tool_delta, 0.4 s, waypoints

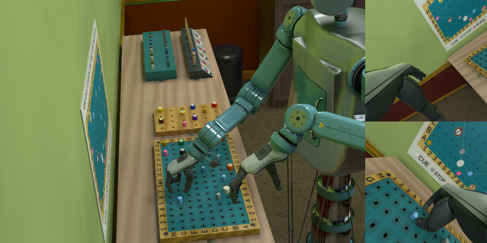R -85 1120 1466, -6 100 -1, -99 -6 -8, 17, tips 16 24 124, 16 68 126, 6 45 67. L 127 861 1104, 0 100 0, 97 0 25, 96, tips 15 12 123, 21 -106 124, 4 -106 125. Base. Camera 1189, -3 51 86, 100 6 0

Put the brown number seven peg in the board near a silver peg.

R350512493500499507503t500498500i500502500m500498508 L500500500 B500500500
